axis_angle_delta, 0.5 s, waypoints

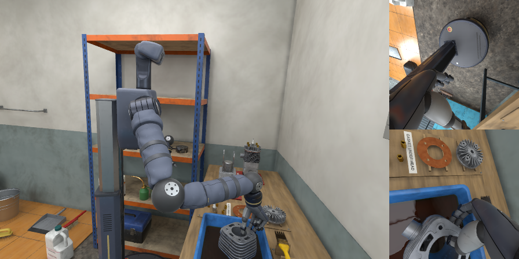R 464 -373 86, -36 -15 -92, 84 36 -40, 25, tips 16 28 124, 23 68 125, 6 68 125, -10 43 56, -22 42 51. L 200 149 120, 26 -88 -41, 57 -20 80, 96, tips 15 12 123, 21 -106 124, 4 -106 125, -13 -107 122, -28 -104 102. Base. Camera 116 -969 602, 20 96 -18, 98 -19 5

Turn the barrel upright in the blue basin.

right position: 0.7 0.5 -0.3; rotation: -0.34 0.94 0.00 5.4; gripper: 1.0; thumb: 0.5 3.8 -1.9; index: -0.2 -1.9 -0.6; middle: -0.1 -1.8 -0.8; ring: 0.0 0.0 0.1; little: 0.0 0.0 0.0
left position: -0.1 0.1 0.0; rotation: -0.85 -0.48 -0.22 0.1
base: 0.0 0.0 0.0
